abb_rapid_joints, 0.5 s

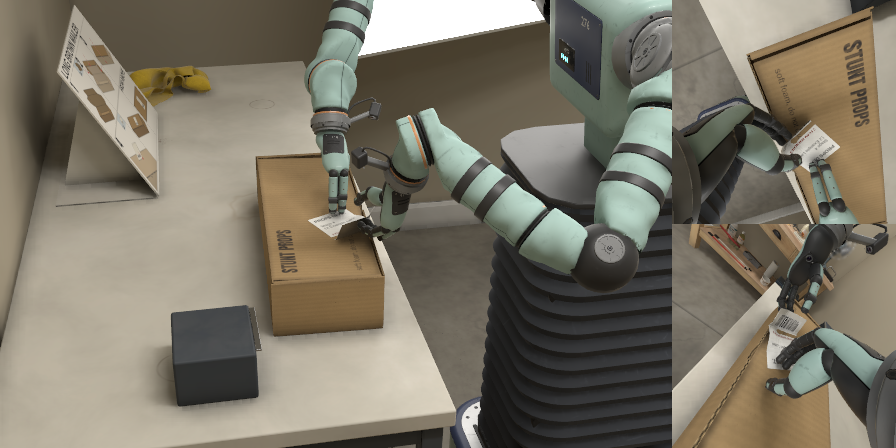R joints 110 28 -124 82 -15 20 108, 502 39 101, 1 2 -100, 16 99 2, 24, tips 12 21 105, 18 58 105, 4 58 105. L joints 34 41 -22 113 97 -108 -161, 481 138 132, 40 -81 -42, 19 -38 91, 23, tips 12 -21 104, 17 -58 105, 4 -57 105. Torso joints 260. Base. Camera 737 1371 818, -15 -86 -49, -98 17 0
T_ROB_R: MoveAbsJ [109.9,27.8,-123.7,82.5,-15.0,19.7,108.5], vmax, fine, tool0;
T_ROB_R: g_MoveTo 24.1;
T_ROB_R: Set_thumb [12.5,21.0,104.6];
T_ROB_R: Set_index [17.7,57.7,105.2];
T_ROB_R: Set_middle [3.5,57.9,105.1];
T_ROB_L: MoveAbsJ [34.3,41.3,-21.6,113.5,97.3,-107.9,-161.4], vmax, fine, tool0;
T_ROB_L: g_MoveTo 23.4;
T_ROB_L: Set_thumb [12.4,-21.5,104.2];
T_ROB_L: Set_index [17.4,-57.7,105.5];
T_ROB_L: Set_middle [3.9,-57.3,104.9];
Set_torso [260.3];
Set_base [0.0,0.0,0.0];

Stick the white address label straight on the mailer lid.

T_ROB_R: MoveAbsJ [109.5,27.6,-123.6,82.2,-15.1,19.7,108.3], vmax, fine, tool0;
T_ROB_R: g_MoveTo 27.9;
T_ROB_R: Set_thumb [14.3,19.6,105.1];
T_ROB_R: Set_index [17.8,58.0,105.9];
T_ROB_R: Set_middle [3.4,61.0,106.7];
T_ROB_L: MoveAbsJ [49.5,43.6,-36.4,108.0,107.4,-122.3,-144.2], vmax, fine, tool0;
T_ROB_L: g_MoveTo 13.3;
T_ROB_L: Set_thumb [12.8,-27.5,103.9];
T_ROB_L: Set_index [17.3,-51.6,105.1];
T_ROB_L: Set_middle [3.9,-53.7,104.9];
